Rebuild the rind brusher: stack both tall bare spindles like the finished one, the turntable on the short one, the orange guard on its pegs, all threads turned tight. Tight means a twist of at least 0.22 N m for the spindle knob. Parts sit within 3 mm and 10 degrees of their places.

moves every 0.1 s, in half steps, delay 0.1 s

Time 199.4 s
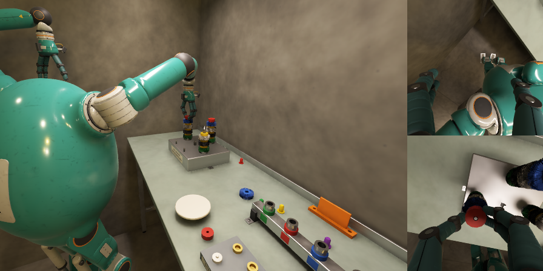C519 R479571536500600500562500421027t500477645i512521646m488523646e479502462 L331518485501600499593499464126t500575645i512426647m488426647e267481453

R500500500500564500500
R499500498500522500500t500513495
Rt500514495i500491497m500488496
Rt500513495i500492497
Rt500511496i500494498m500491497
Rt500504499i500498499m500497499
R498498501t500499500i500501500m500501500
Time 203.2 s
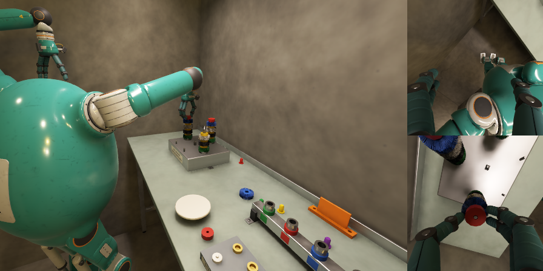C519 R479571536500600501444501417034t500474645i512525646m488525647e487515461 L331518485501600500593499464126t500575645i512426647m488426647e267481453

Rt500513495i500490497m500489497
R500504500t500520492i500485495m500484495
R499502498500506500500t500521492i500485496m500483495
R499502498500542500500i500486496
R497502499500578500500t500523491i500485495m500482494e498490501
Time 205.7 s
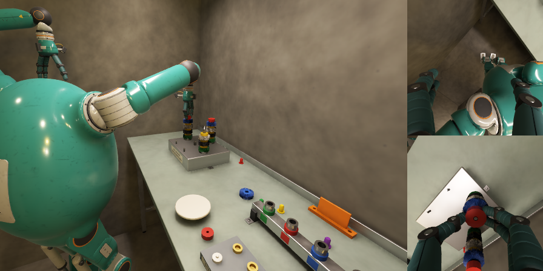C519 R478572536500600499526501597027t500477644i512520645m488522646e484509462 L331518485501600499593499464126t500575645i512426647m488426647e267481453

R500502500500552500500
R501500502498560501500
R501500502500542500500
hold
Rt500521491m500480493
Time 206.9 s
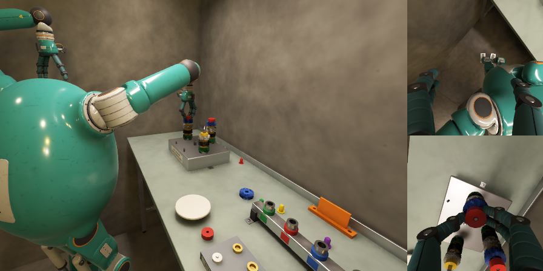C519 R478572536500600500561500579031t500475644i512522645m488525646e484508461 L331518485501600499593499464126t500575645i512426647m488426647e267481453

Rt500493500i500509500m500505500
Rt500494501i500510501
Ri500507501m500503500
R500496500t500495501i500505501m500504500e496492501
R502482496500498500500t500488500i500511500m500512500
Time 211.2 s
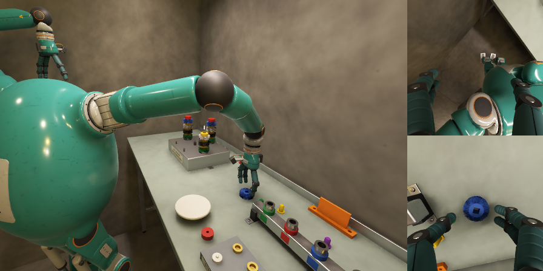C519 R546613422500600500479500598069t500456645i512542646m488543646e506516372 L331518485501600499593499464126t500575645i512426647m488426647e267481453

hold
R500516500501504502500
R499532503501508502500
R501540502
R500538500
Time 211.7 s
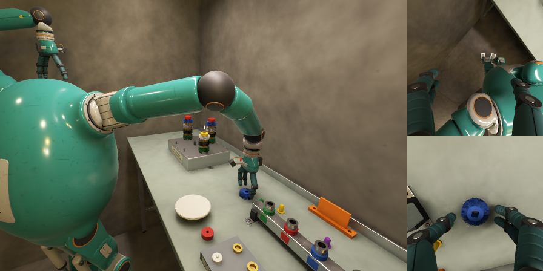C519 R546617423500600500482500598069t500456645i512543646m488543646e507516374 L331518485501600499593499464126t500575645i512426647m488426647e267481453

R500524500
R500508500t500504500i500496500m500496500
R500504500500498500500t500512500i500488500m500488500
R500502500500496500500t500506500i500495500m500495500
R499504498500494500500t500516498i500487499m500488499
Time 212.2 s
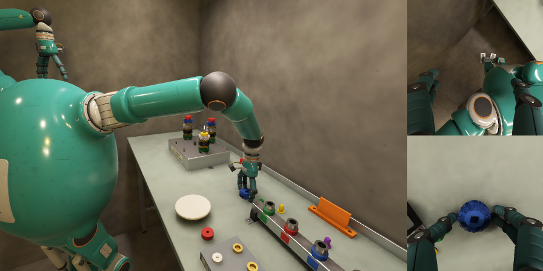C519 R546621423500600501481499598059t500461645i512538646m488537646e509517377 L331518485501600499593499464126t500575645i512426647m488426647e267481453

R499504498500494500500t500525493i500481496m500482496
Rt500527493i500480496m500480496
Ri500480496m500479496
Rt500522494i500482496m500481496
Rt500520495i500483497m500482497
R500500500t500518496i500485497m500484497
R494490509500496500500t500517496
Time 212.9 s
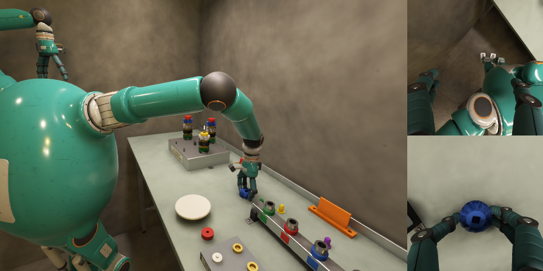C519 R546621423500600501478499598049t500467645i512533646m488533646e508517377 L331518485501600499593499464126t500575645i512426647m488426647e267481453

R485474522500494500500i500486497m500485497
R474450541500490500500t500517496i500487498
R464434555500486500500m500486498
R461426561500484500500
R460424562498484501500
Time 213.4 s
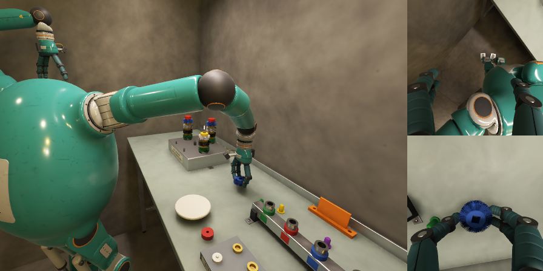C519 R540609433500600501470499595050t500466645i512533646m488533646e507516375 L331518485501600499593499464126t500575645i512426647m488426647e267481453

R459424565498484501500
R459426565500484500500t500516497
R458426564501484502500t500515497m500487497
R458426564501484502500i500488498
R461426564500482500500
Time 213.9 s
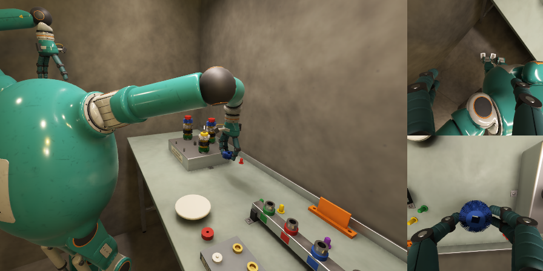C519 R528588450500600501455499589050t500466645i512532646m488533646e508514378 L331518485500600499593499464126t500575645i512426647m488426647e267481453

R459426565498482501500
R457428566498484501500
R457432569500484500500
R454440571501484502500
R452450577501482502500e501478571
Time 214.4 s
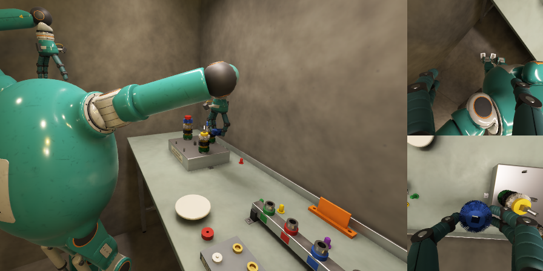C519 R517569468500600500441500581050t500466645i512533646m488533646e510510392 L331518485500600499593499464126t500575645i512426647m488426647e267481453

R448468582500482500500e497476579
R448484582500484500500e493482581
R459502565500488500500e495494568
R474504544502492499500e495496539
R488504518
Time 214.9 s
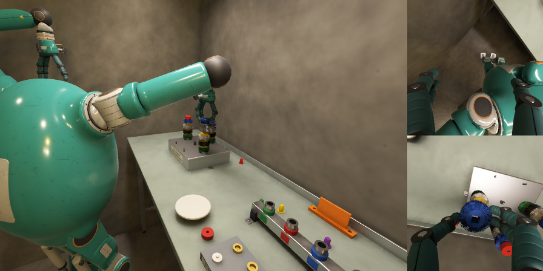C519 R504563488500600500430500572050t500466645i512533646m488533646e509506412 L331518485500600499593499464126t500575645i512426647m488426647e267481453

R495502503501498502500
R500502500
R501500502500500500500
hold
R500500500500504500500
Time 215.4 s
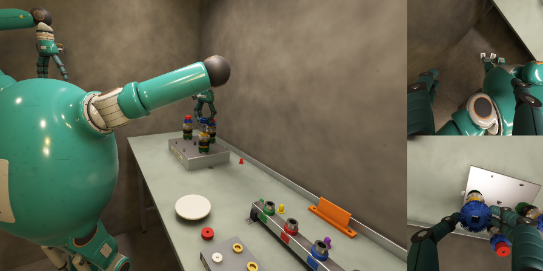C519 R503564489499600500430499571050t500466645i512533646m488533646e509506414 L331518485501600499593499464126t500575645i512426647m488426647e267481453

R501504502500508500500
R501514502
R501526502500502500500
R500532500
R500532500
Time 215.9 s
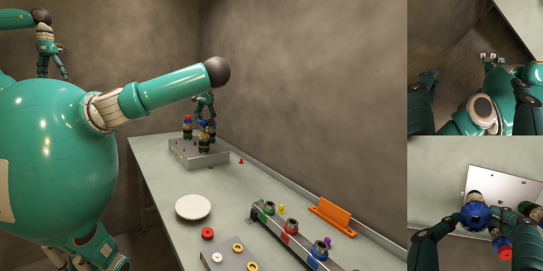C519 R503568489499600500432499574050t500466645i512533646m488533646e509506415 L331518485501600499593499464126t500575645i512426647m488426647e267481453

R500532500
R500532500
R500530500
R500526500t500511498i500492499m500491499
Rt500504500i500497500m500497500
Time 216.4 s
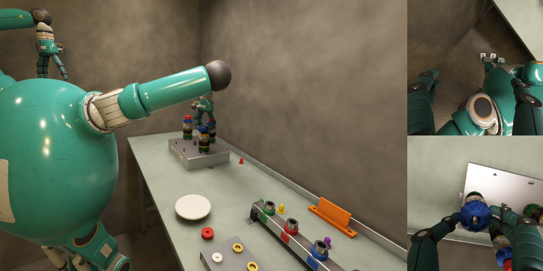C519 R503576489499600500432499574050t500466645i512533646m488533646e510509415 L331518485501600499593499464126t500575645i512426647m488426647e267481453

Rt500499500i500501500m500501500
Rt500498500i500502500m500502500
Rt500497500i500503500m500503500
Rt500496500i500504500m500504500
Rt500494500i500506500m500506500
Rt500496500
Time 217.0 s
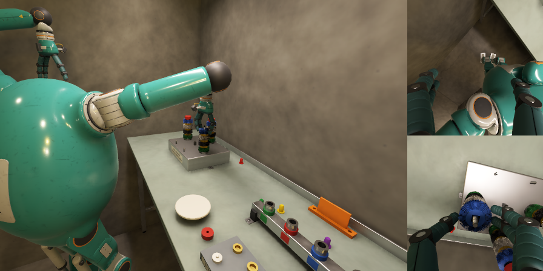C519 R503577489499600500432499574058t500461645i512536647m488537647e510510415 L331518485501600499593499464126t500575645i512426647m488426647e267481453

hold
R500496500t500505500i500495500m500495500
R500482500500494500500i500495500m500495500
R501462497500486500500t500505500i500495500m500495500
R503444491500476500500i500498500m500498500e495480492
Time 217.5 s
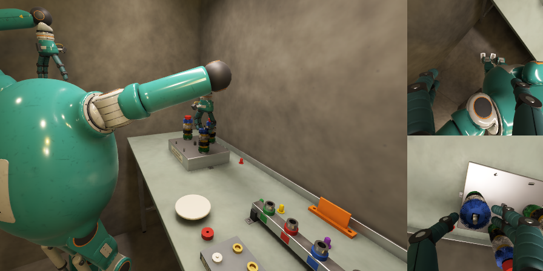C519 R503574489499600500430499571057t500462645i512536647m488537647e510509415 L331518485501600499593499464126t500575645i512426647m488426647e267481453

R505438482500468500500t500508499i500494499m500494499
R511456469500464500500t500503500i500498500m500498500
R516480456499462498500t500508499i500494499m500494499
R520504444499462498500t500498500i500501500m500501500
R522520435500462500500
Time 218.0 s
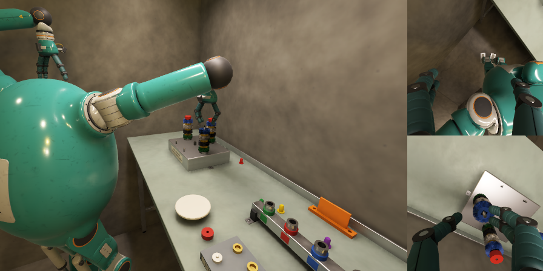C519 R506564481500600500411500546045t500469645i512531646m488532646e510507408 L331518485501600499593499464126t500575645i512426647m488426647e267481453

R524534427500462500500
R526544423499462498500
R528552419499462498500
R529558416500462500500
R528560415500462500500
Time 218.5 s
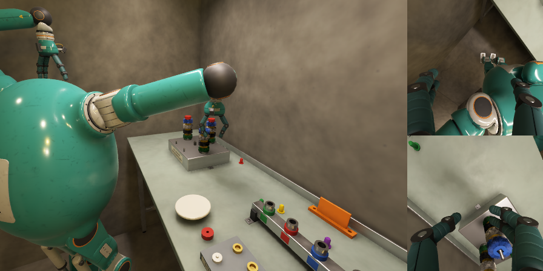C519 R513575461500600500401500511050t500466645i512533646m488533646e510511388 L331518485501600499593499464126t500575645i512426647m488426647e267481453

R529560416500462500500
R528562419499462498500
R526564423499462498500
R523566430500462500500e480510455
R520568439500464500500e486510468
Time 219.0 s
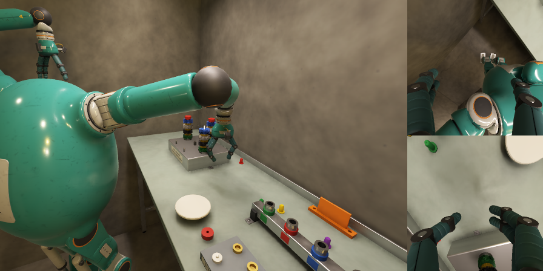C519 R521592438500600500403500475050t500466645i512533646m488534646e504514369 L331518485501600499593499464126t500575645i512426647m488426647e267481453

R513558465499472498500
R506544484499482498500
R502524496500490500500
R500506500
hold
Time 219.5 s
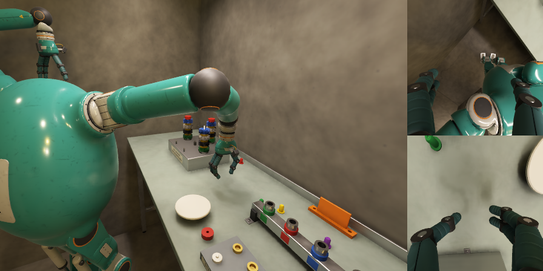C519 R523604432500600500410500457050t500466645i512533646m488534646e503515366 L331518485501600499593499464126t500575645i512426647m488426647e267481453

hold
B500500499
B500501492
B501503478
B502506463
B502509450
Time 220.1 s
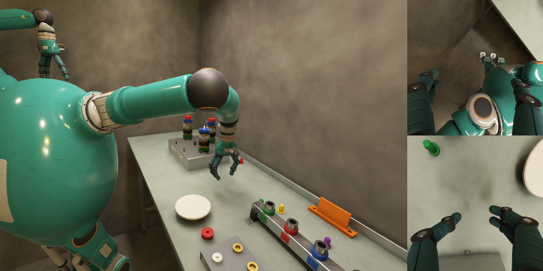C519 R523604428500600500408500460050t500466645i512533646m488534646e501515363 L333518487500600499592499462126t500575645i512426647m488426647e268481457

B503511440
B503512433
B503512430
B504511431
B504511435
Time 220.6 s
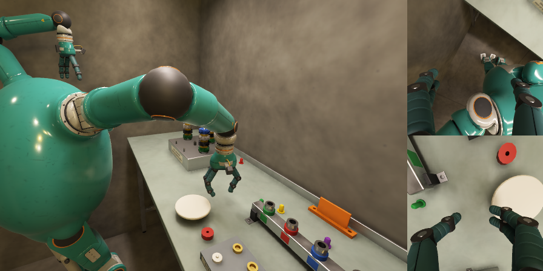C519 R517604398500600500402500482050t500466645i512533646m488534646e480515339 L345518499500600499581499442126t500575645i512426647m488426647e275481484

B503510442
B502508453
B501506466
B500503481
hold
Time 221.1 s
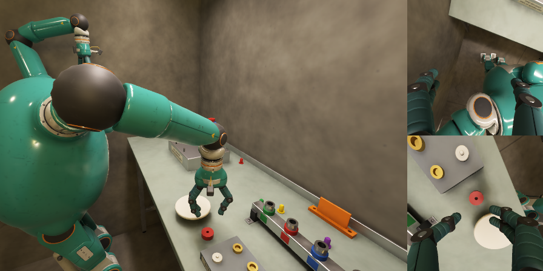C519 R506604373500600500400500502050t500466645i512533646m488534646e459515323 L358518507500600499568499426126t500575645i512426647m488426647e286481506

hold
hold
hold
hold
R500516496500496500500
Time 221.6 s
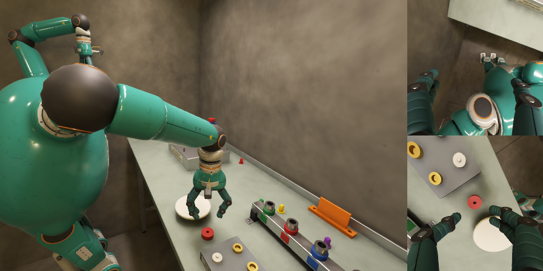C519 R505604372500600500400500503050t500466645i512533646m488534646e458515323 L359518507500600499567499426126t500575645i512426647m488426647e287481507

R502534492500492500500
R502542492500492500500
R501538494500492500500
R499524497
hold
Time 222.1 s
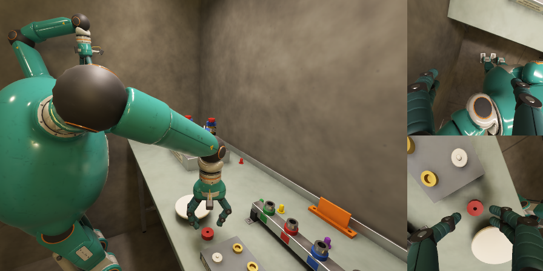C519 R506612371500600500400500497050t500466645i512533646m488534646e460515325 L359518507500600499567499426126t500575645i512426647m488426647e287481507

hold
hold
R498516499499504502500
R498532499499508502500
R501538498498506499500
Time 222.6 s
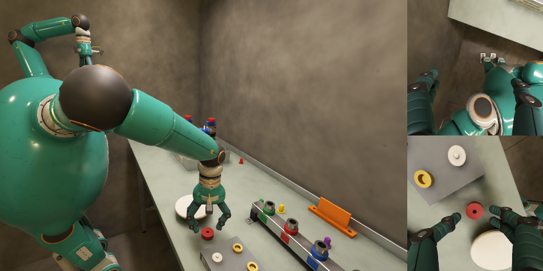C519 R505615370499600500400499499050t500466645i512533646m488534646e461515325 L359518507500600499567499426126t500575645i512426647m488426647e287481507

R501536498
R500524500500502500500
Rt500503500i500497500m500496500
R500504500500498500500t500511501i500489501m500489501
R500504500500494500500m500489501
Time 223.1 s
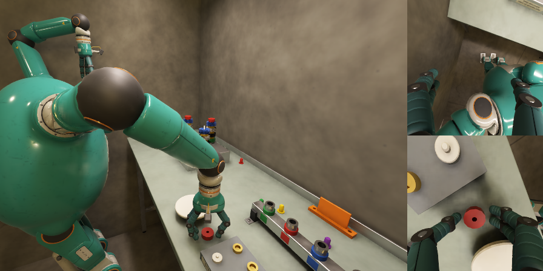C519 R505621370499600500400499501048t500467645i512532646m488533646e465516328 L359518507500600499567499426126t500575645i512426647m488426647e287481507

R503504499501494498500t500511500i500489500m500489500
R503504499501494498500t500506500i500494500m500495500
Rt500501500i500499500m500495500
Rt500506498i500495499m500496499
Rt500514495i500488497m500489497
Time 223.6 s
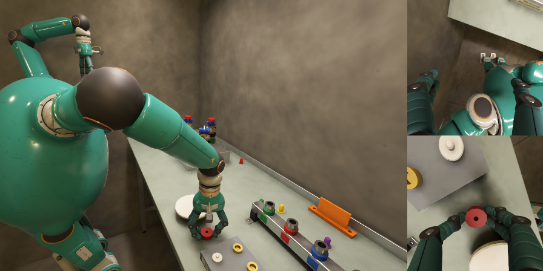C519 R505621371500600500400500497031t500476646i512524647m488524647e465516328 L359518507500600499567499426126t500575645i512426647m488426647e287481507

Rt500522491i500483494m500484494
R501502498t500520492
R501484498498496499500i500483495
R501462503498492499500
R499434518500486500500
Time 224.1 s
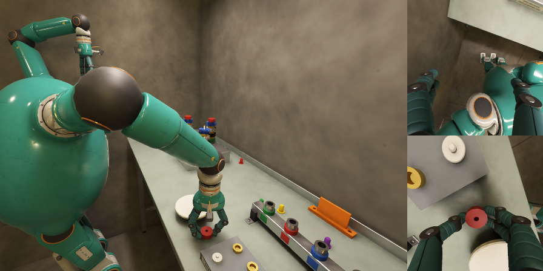C519 R506619370500600499400500495027t500478645i512523646m488522646e465515328 L359518507500600499567499426126t500575645i512426647m488426647e287481507

R500414537500482500500
R498416561500478500500
R497428581500478500500
R498442593500480500500
R498450597501480503500
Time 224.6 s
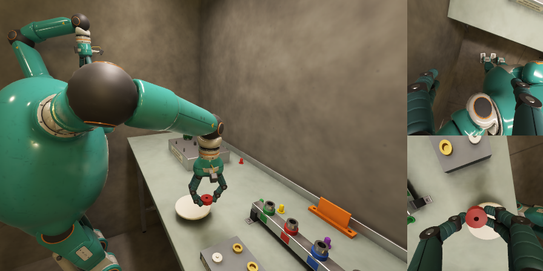C519 R505598385501600499403500477027t500478645i512523646m488522646e463514327 L359518507500600499567499426126t500575645i512426647m488426647e287481507

R497456602501480503500
R496460604500482500500
R496462604500482500500e550486570
R496462604500480500500e546480577 Le500500500
R498462605500480500500e541478581
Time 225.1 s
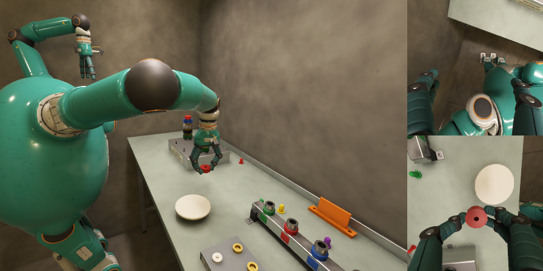C519 R504586413500600499409500459027t500478645i512523646m488522646e477512343 L359518507500600499567499426126t500575645i512426647m488426647e287480507

R496466604500482500500
R498458605503482499500
R496464604502482501500
R497464602500482500500
R496462604500480500500e513484595
